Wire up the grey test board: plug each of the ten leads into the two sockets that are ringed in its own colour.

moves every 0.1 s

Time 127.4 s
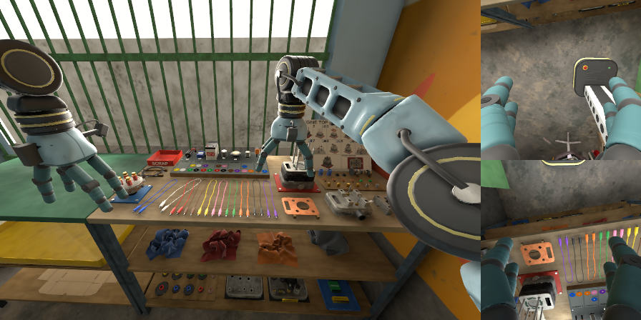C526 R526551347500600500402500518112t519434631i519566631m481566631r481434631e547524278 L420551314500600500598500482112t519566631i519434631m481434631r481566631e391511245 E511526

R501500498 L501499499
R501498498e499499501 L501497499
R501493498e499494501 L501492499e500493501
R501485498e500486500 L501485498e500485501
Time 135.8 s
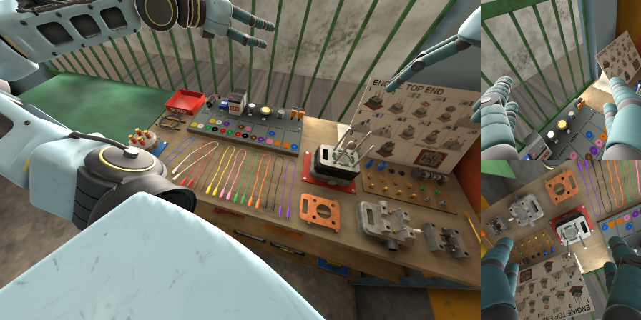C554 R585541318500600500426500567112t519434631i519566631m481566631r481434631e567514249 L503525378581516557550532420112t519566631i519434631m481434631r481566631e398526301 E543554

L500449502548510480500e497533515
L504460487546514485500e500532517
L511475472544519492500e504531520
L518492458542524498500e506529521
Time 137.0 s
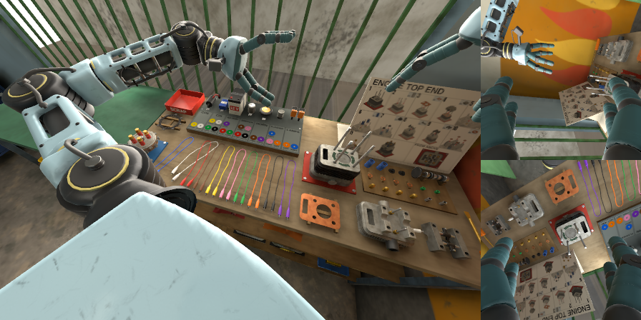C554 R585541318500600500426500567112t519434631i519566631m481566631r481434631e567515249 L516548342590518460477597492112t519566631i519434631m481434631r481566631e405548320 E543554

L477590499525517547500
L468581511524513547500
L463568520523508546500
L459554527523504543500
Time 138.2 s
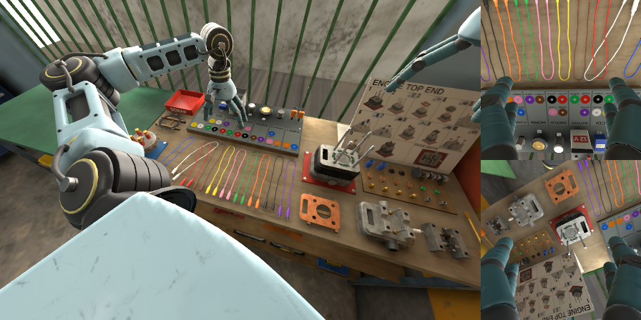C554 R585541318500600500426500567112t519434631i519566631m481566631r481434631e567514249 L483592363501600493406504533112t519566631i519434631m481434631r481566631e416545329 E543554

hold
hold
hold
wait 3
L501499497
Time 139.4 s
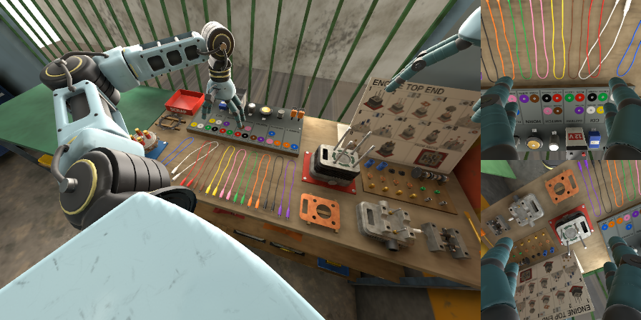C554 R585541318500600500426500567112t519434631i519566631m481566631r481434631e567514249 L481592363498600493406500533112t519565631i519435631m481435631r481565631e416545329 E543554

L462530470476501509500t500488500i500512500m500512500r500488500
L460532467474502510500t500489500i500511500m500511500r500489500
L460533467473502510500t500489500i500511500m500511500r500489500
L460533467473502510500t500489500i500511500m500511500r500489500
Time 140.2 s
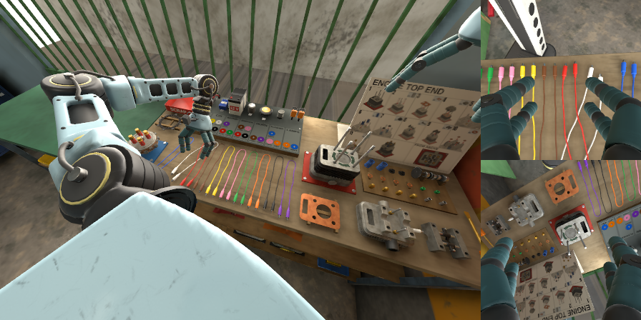C554 R585541318500600500426500567112t519434631i519566631m481566631r481434631e567514249 L455614342477576439407500536057t519536631i519462632m481462632r481538632e412551326 E543554

L465531472477502509500t500488500i500511500m500511500r500488500
L472525477482501508500t500487500i500512500m500512500r500488500
L482516485489500505500t500487499i500513499m500513499r500487499
Li500513499m500513499r500487499
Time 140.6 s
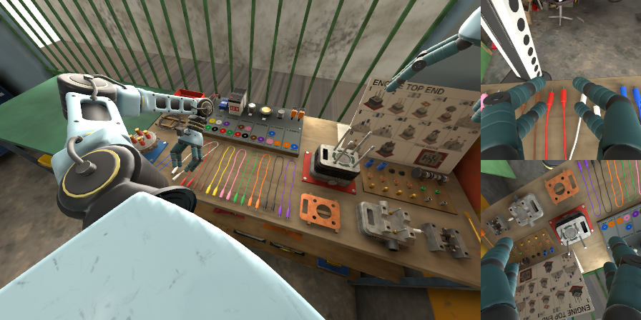C554 R586541318500600500426500567112t519434631i519566631m481566631r481434631e567514249 L444623333470557424407500537028t519520631i519476632m481476632r481524632e415552328 E543554

Lt500494500i500511500m500511500r500489500
Lt500496500i500505500m500505500r500495500
L500499499500501500500t500499500
Lt500494498i500508497m500508497r500492497
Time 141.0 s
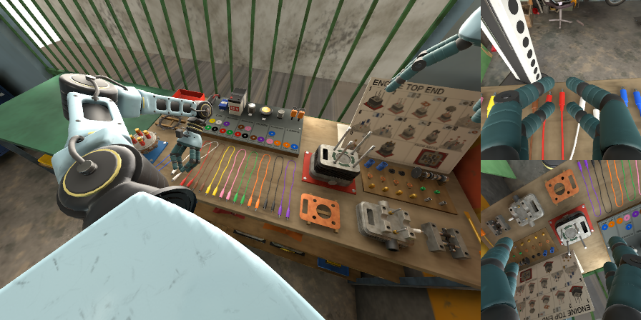C554 R586541318500600500426500567112t519434631i519566631m481566631r481434631e567514249 L444624333470556423407500537013t519514631i519485631m481485631r481515631e415552328 E543554

Lt500499500i500501500m500501500r500499500
Lt500495498i500508497m500508497r500492497
L499507497497500502500t500502501i500499501m500499501r500501501
L497522495490500504500r500502501
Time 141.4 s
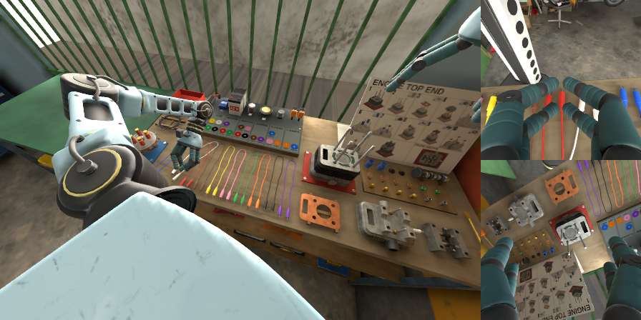C554 R585541318500600500426500567112t519434631i519566631m481566631r481434631e567514249 L444624333469555423407500537003t519510630i519490630m481490630r481510630e415552329 E543554

L496532494484500507500
L497533495480500508500
L498526496481500508500
L499518496485500506500
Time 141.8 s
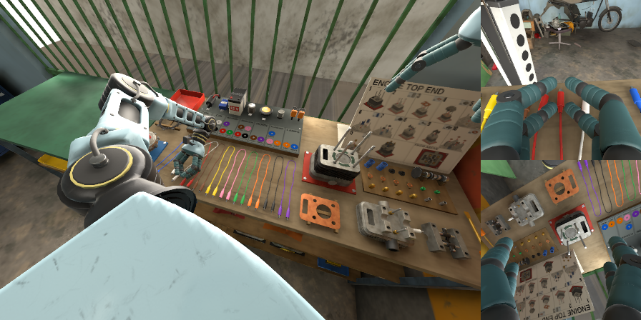C554 R586541318500600500426500567112t519434631i519566631m481566631r481434631e567514249 L442634331465535413407500537009t519513631i519488631m481488631r481513631e431558337 E543554

L499511496491500504500
hold
hold
L500500498500501500500
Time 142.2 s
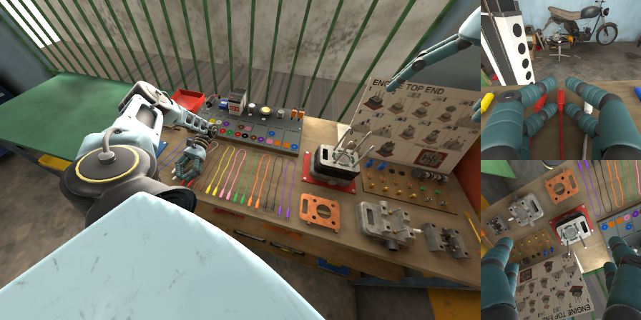C554 R585541318500600500426500567112t519434631i519566631m481566631r481434631e567514249 L442637331464526410407500537009t519513631i519488631m481488631r481513631e436563338 E543554

Lt500495500i500505500m500504500r500496500
hold
Lt500495500i500505500m500504500r500495500
Lt500495500i500505500m500505500r500495500
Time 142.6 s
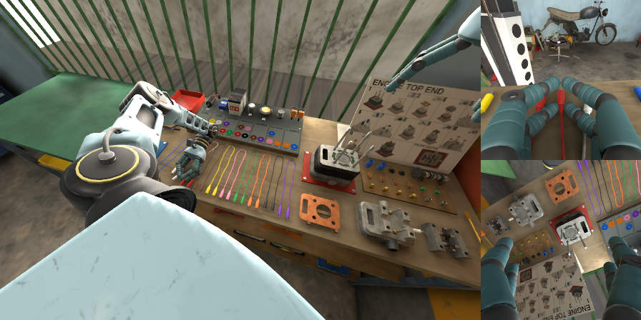C554 R585541318500600500426500567112t519434631i519566631m481566631r481434631e567514249 L442637331463525410407500538000t519508631i519492631m481490631r481511631e437563338 E543554

L500501498t500495500i500505500m500501500r500499500
L500503498t500495500i500505500
Lt500494499i500507499m500500499
Lt500496498i500505497m500504498r500495498
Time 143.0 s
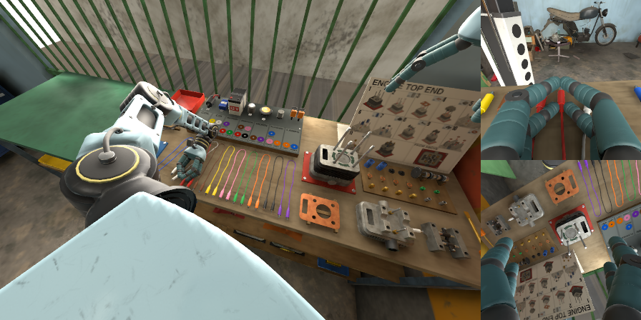C554 R585541318500600500426500567112t519434631i519566631m481566631r481434631e567514249 L442637331463525410407500538000t519505632i519493633m481491631r481511632e437563339 E543554

Lt500493496i500511495m500509497r500489496
Lt500490495i500516492m500514495r500484494
Lt500489495i500516492m500515494r500483493
Li500516492
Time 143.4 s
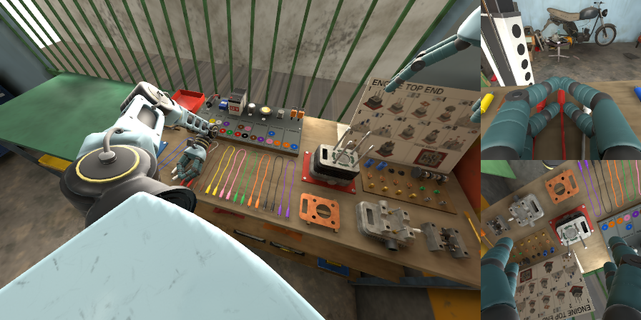C554 R585541318500600500426500567112t519434631i519566631m481566631r481434631e567514249 L442637331463525410407500538000t519504632i519493632m481492631r481510631e437563339 E543554

Lt500490495
hold
L499498499t500491496i500515493m500512495r500486494
L500491499t500492496i500513494m500511495r500487495
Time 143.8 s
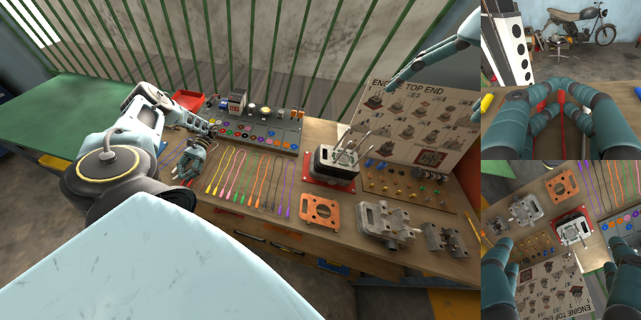C554 R585541318500600500426500567112t519434631i519566631m481566631r481434631e567514249 L442637331463525410407500538000t519504631i519493632m481492631r481510631e437563339 E543554

L503476505504499498500r500488495
L509460514509500496500t500493497i500512495m500510496r500489496
L516453526514500494500
L522455536516500494500i500511495m500509496r500490496
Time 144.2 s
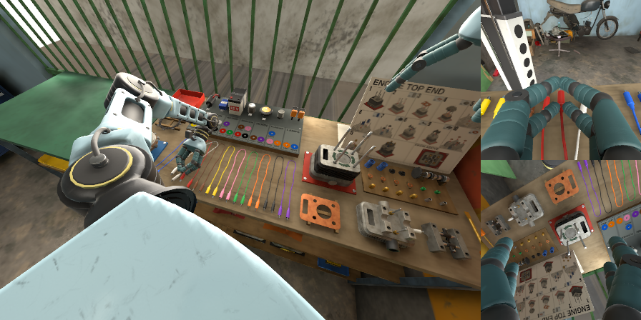C554 R585541318500600500426500567112t519434631i519566631m481566631r481434631e567514248 L444629333464532412407500538000t519504632i519493632m481492631r481510632e430556337 E543554

L526460544517500493500e505477504
L527465548518500493500t500493497m500509496e512479507
L528469549522500491500e512479505
L528473548527500489500
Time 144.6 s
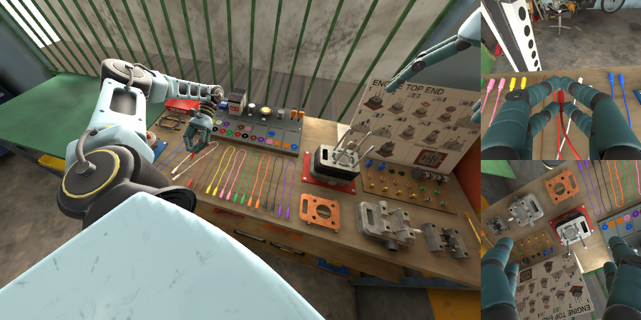C554 R585541318500600500426500567112t519434631i519566631m481566631r481434631e567514248 L453615351469555422407500537000t519505632i519493632m481492631r481510632e431549338 E543554

L527477545532500487500
L524483542535500486500
L522488538536500486500
L520493534537500485500
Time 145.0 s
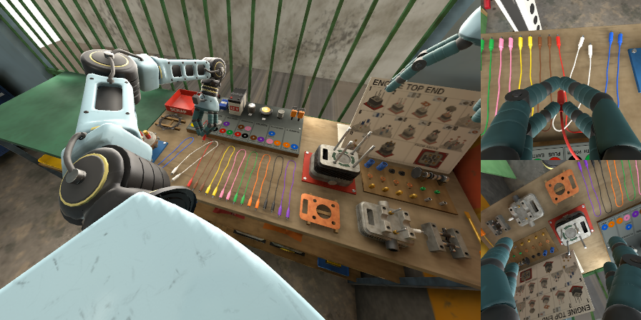C554 R585541318500600500426500567112t519434631i519566631m481566631r481434631e567514249 L461610365478580445407500538000t519505632i519493632m481492631r481510632e427544336 E543554

L519496532537500485500
L518499530537500485500
L517501529537500485500
L517503528537500484500
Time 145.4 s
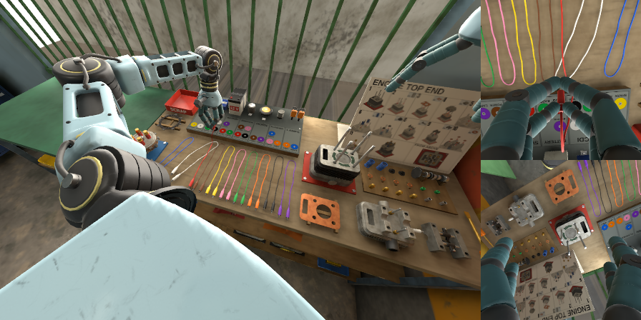C554 R585541318500600500426500567112t519434631i519566631m481566631r481434631e567514249 L468610377493598483407500538000t519505632i519493632m481492631r481510632e418546330 E543554

L516503525535500485500
L514503521530500487500
L510502514522500491500
hold
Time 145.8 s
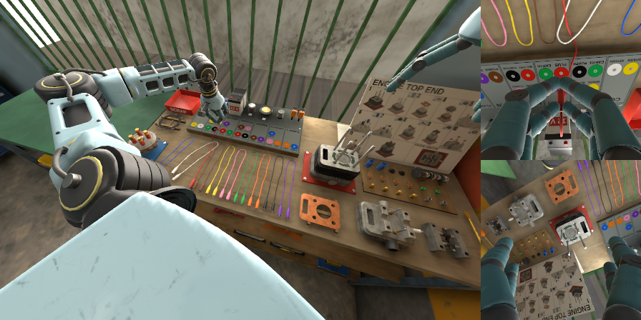C554 R586541318500600500426500567112t519434631i519566631m481566631r481434631e567514249 L474611388509597524407500537000t519505632i519493632m481492631r481510632e411550325 E543554

hold
hold
hold
hold
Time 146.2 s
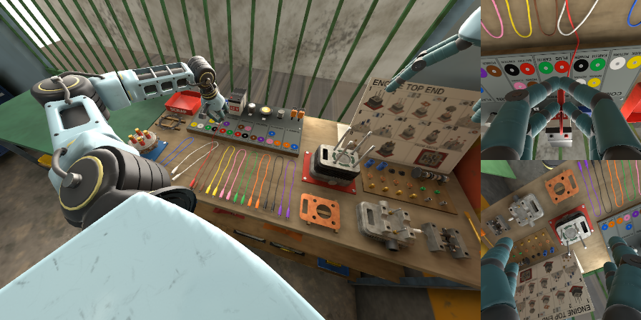C554 R586541318500600500426500567112t519434631i519566631m481566631r481434631e567514249 L474611389511595528407500537000t519505632i519493632m481492631r481510632e410551324 E543554

L499520496502500499500
L498540495503500499500
L498545496
L499536499502500500500
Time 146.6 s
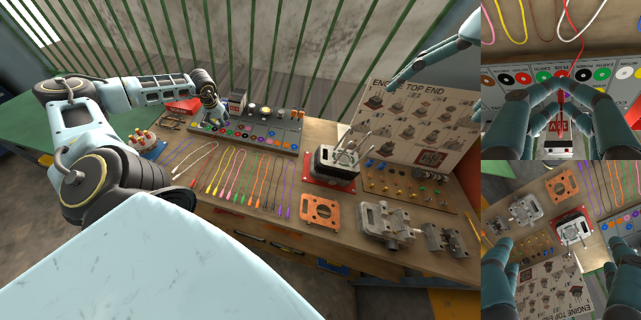C554 R585541318500600500426500567112t519434631i519566631m481566631r481434631e567514249 L474621388512595530407500537000t519505632i519493632m481492631r481510632e410551324 E543554

L500523501
L501515500
L501509498497500501500
L501505497494500503500
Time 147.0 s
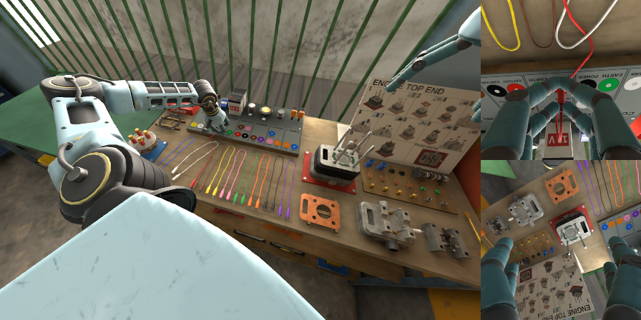C554 R585541318500600500426500567112t519434631i519566631m481566631r481434631e567514249 L474627389512594531407499537000t519505632i519493632m481492631r481510632e411551325 E543554

L499503498488500505500r500491496
L497502501484500507500
L498500503481500508500
L501499503481500508500
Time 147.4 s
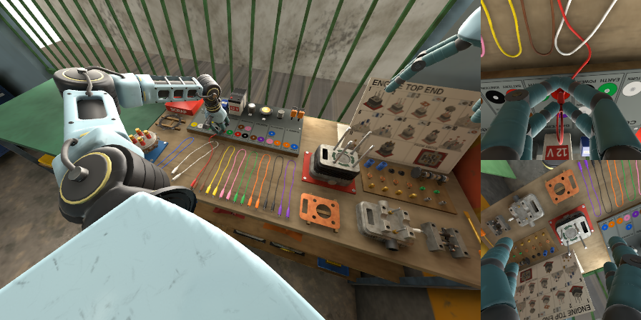C554 R585541318500600500426500567112t519434631i519566631m481566631r481434631e567514249 L473628389505599516407499537000t519505632i519493632m481492631r481510631e417549331 E543554

L502499502486500506500
L502500500492500503500
Lt500496498i500507497m500506498r500493498
hold
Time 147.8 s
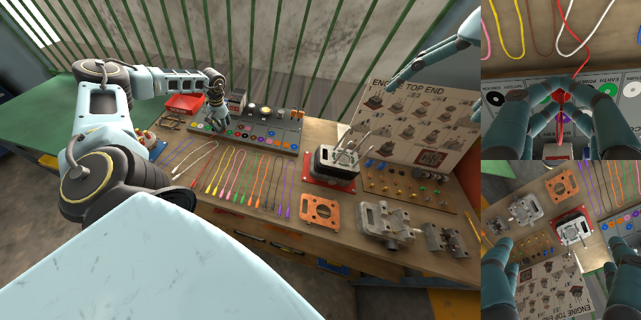C554 R585541318500600500426500567112t519434631i519566631m481566631r481434631e567514249 L474627389501600504407499537000t519505632i519493632m481492631r481510631e423548334 E543554

hold
Lt500496498
Li500506497
L500504499
L500506499499500501500t500497498
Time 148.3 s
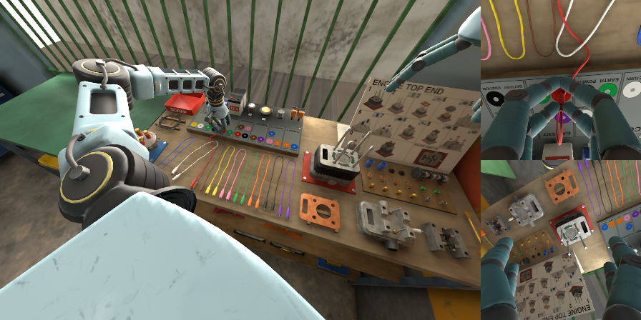C554 R585541318500600500426500567112t519434631i519566631m481566631r481434631e567514249 L474627389501600504407499537000t519505632i519493632m481492631r481510631e423548334 E543554

L499508499498500501500i500506497
L499509499
L498511500
L498512500i500505497
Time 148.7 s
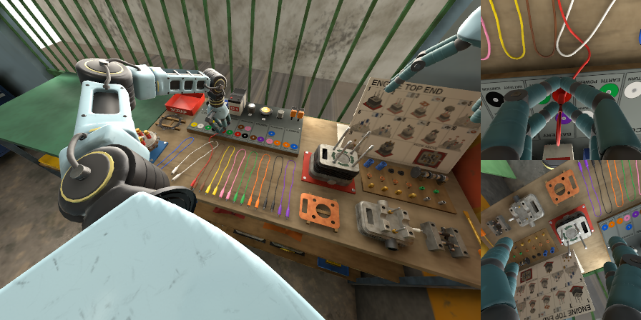C554 R585541318500600500426500567112t519434631i519566631m481566631r481434631e567515250 L474628390501600504407499537000t519506631i519493632m481491631r481509631e424548336 E543554

L498512499
hold
hold
Lt500498499i500505498
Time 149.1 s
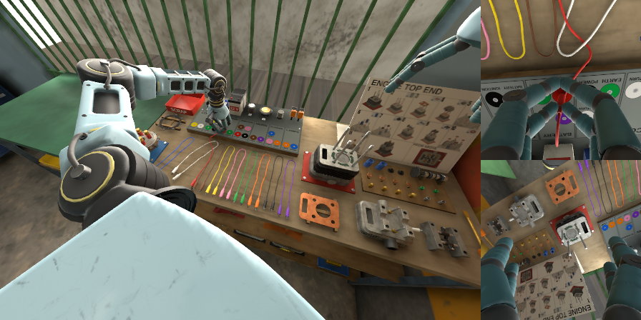C554 R586541319500600500426500567112t519434631i519566631m481566631r481434631e567515251 L474628391501600504407499537000t519505631i519493631m481490631r481509630e425548336 E543554

hold
L497511499
L497508499
L497504499i500504498
L498500499497497501500
L499496499498491501500
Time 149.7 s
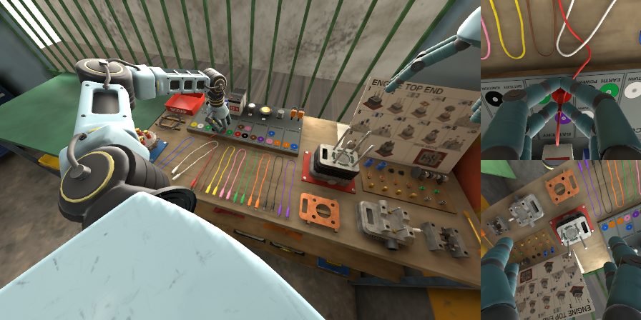C554 R585541318500600500426500567112t519434631i519566631m481566631r481434631e567515250 L474627390500600503407499536000t519506631i519493631m481490631r481508631e424548335 E543554

L501495498498485501500
L502496497499481501500
L503497497499479500500
L503498497500478500500
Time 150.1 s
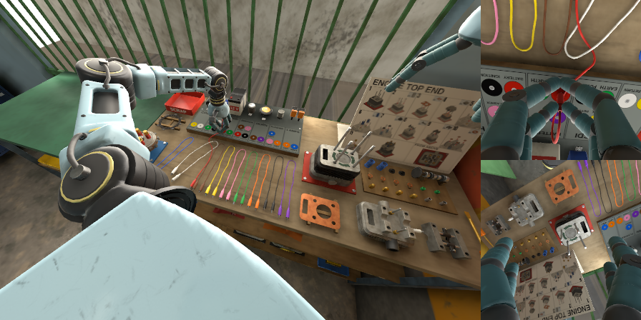C554 R585541318500600500426500567112t519434631i519566631m481566631r481434631e567514249 L475627389499600502401499515000t519506631i519493631m481490632r481509631e425548335 E543554

L503498498500478500500
L503499498500478500500
L503499499500482500500
hold
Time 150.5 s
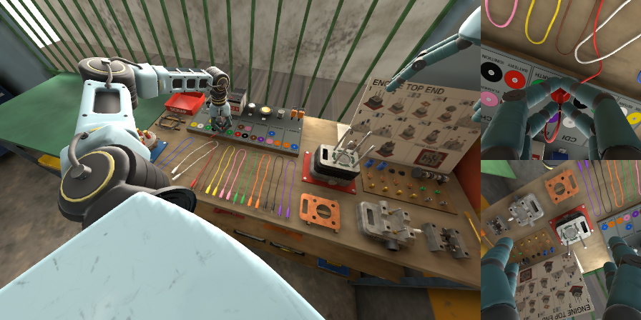C554 R585541318500600500426500567112t519434631i519566631m481566631r481434631e567514249 L476627389499600502400499494000t519506631i519493631m481490632r481508631e426548335 E543554

Lt500498499
hold
Li500504498
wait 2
L500496499t500499499
L499493499
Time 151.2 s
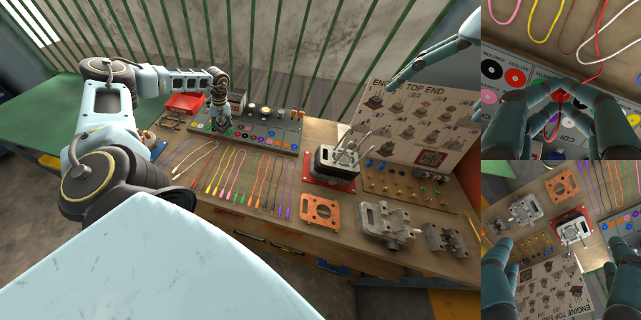C554 R585541318500600500426500567112t519434631i519566631m481566631r481434631e567514249 L476627389499600501401499490000t519506631i519493631m481490632r481508631e426547335 E543554

L498493499
L497495500t500496498i500506497m500509496r500493497
L495498502t500493497i500510496m500512495r500490495
L492499504i500510496
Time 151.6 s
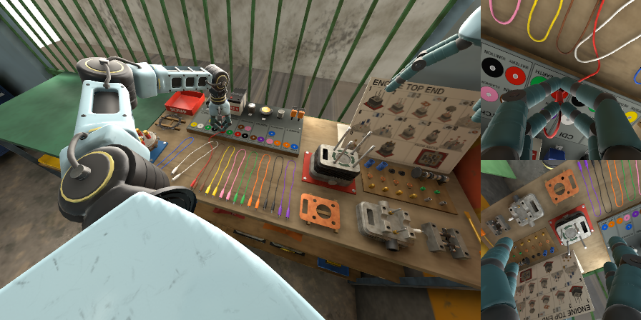C554 R585541318500600500426500567112t519434631i519566631m481566631r481434631e567514249 L475625389499600501400499490000t519505630i519493630m481491631r481507631e425547335 E543554

L489499506t500493498i500511496r500491496
L487499507t500493498
L486500508
L487499508i500510496m500511495r500495498
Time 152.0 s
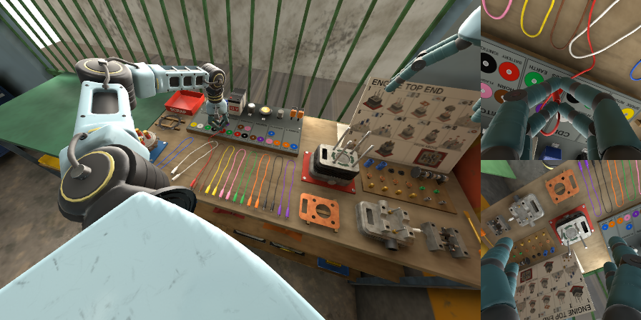C554 R585541318500600500426500567112t519434631i519566631m481566631r481434631e566514249 L472625391499600501400499491000t519505631i519493631m481489633r481503629e424548335 E543554

L490497506
L494493503501499500500t500492497i500512495m500516493r500497498
L500486498506499500500t500493498i500511496m500516494r500498499
L507478492511499501500t500492497i500512495m500515494
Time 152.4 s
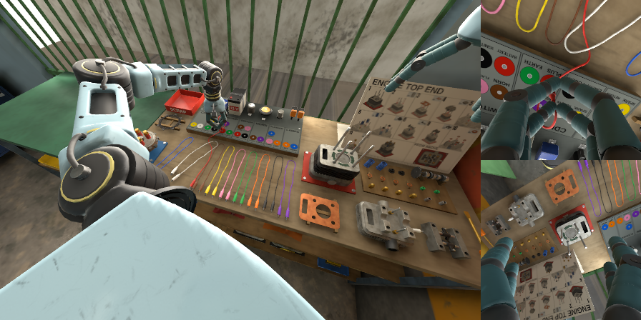C554 R585541318500600500426500567112t519434631i519566631m481566631r481434631e566514249 L471623392499600502400500491000t519505631i519493632m481486633r481502629e423548334 E543554

L511470489515499501500i500513494m500517493r500497498
L513466487516499501500i500513494r500497498
L513469488515499501500
L511478490512500501500m500511495
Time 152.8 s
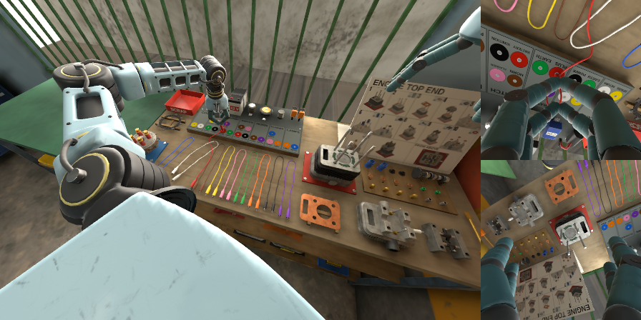C554 R585541318500600500426500567112t519434631i519566631m481566631r481434631e567514249 L475614389498598520401500490000t519504631i519493632m481492631r481503629e417548330 E543554

L507488494507500501500
hold
Lt500496498i500508497m500506497r500499500
Lt500497498i500507497m500505498r500500501
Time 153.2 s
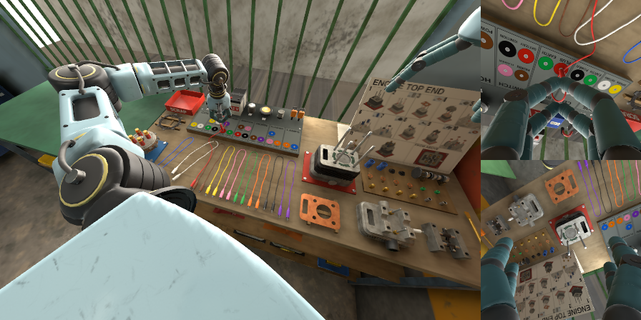C554 R585541318500600500426500567112t519434631i519566631m481566631r481434631e567514249 L476611388497597525401500490000t519505631i519493632m481492631r481504629e416548329 E543554

Lr500499500
Lt500497498i500507497r500499499
L499501497499503500500
L497504493497509500500t500497498i500506497
